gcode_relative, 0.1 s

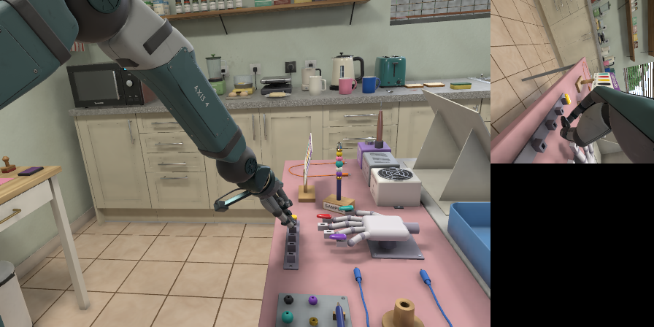R 610 -379 60, 2 -49 -87, 100 -2 3, 4, tips 15 32 124, 16 58 125, 7 45 63. Base. Camera -120 -402 452, 93 15 -32, 13 -99 -7

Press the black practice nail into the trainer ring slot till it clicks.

G91 G1 X0.6 Y-0.2 Z6.7 A0.0 B0.0 C0.0 S0.0
